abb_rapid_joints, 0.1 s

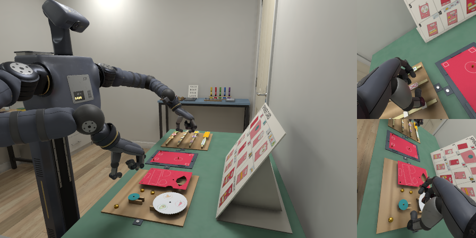R joints 53 67 -60 112 92 -57 -27, 472 -231 96, 0 0 -100, 44 90 0, 29, tips 16 17 107, 16 77 108, 6 44 75, -10 40 66, -21 39 60. L joints 60 70 -77 120 45 -55 68, 506 269 72, 1 -17 -99, -100 -6 0, 17, tips 17 -25 106, 17 -69 108, 6 -43 74, -10 -40 66, -21 -39 60. Torso joints 676. Camera 798 -727 412, -31 92 -24, 95 31 -2
T_ROB_R: MoveAbsJ [52.8,66.6,-59.6,111.6,91.5,-57.2,-27.2], vmax, fine, tool0;
T_ROB_R: g_MoveTo 28.7;
T_ROB_R: Set_thumb [15.8,17.0,107.1];
T_ROB_R: Set_index [16.3,77.3,107.6];
T_ROB_R: Set_middle [6.5,44.0,74.6];
T_ROB_R: Set_ring [-9.9,40.1,65.9];
T_ROB_R: Set_little [-21.5,38.9,59.7];
T_ROB_L: MoveAbsJ [60.1,70.4,-76.8,119.7,44.5,-54.6,67.8], vmax, fine, tool0;
T_ROB_L: g_MoveTo 16.9;
T_ROB_L: Set_thumb [16.6,-24.5,106.3];
T_ROB_L: Set_index [16.9,-69.4,108.0];
T_ROB_L: Set_middle [6.1,-43.5,74.2];
T_ROB_L: Set_ring [-9.9,-40.1,66.4];
T_ROB_L: Set_little [-21.3,-39.2,59.7];
Set_torso [676.1];

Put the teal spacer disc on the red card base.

T_ROB_R: MoveAbsJ [52.6,66.6,-59.7,111.5,91.4,-56.9,-27.3], vmax, fine, tool0;
T_ROB_R: g_MoveTo 28.9;
T_ROB_R: Set_thumb [15.8,16.8,107.1];
T_ROB_R: Set_index [15.9,77.2,107.6];
T_ROB_R: Set_middle [6.5,44.0,74.7];
T_ROB_R: Set_ring [-10.2,40.1,65.7];
T_ROB_R: Set_little [-20.9,38.8,58.9];
T_ROB_L: g_MoveTo 16.8;
T_ROB_L: Set_thumb [16.6,-24.4,106.3];
T_ROB_L: Set_index [16.4,-69.4,107.8];
T_ROB_L: Set_middle [6.2,-42.8,74.3];
T_ROB_L: Set_ring [-10.3,-40.5,66.0];
T_ROB_L: Set_little [-21.1,-39.2,59.8];
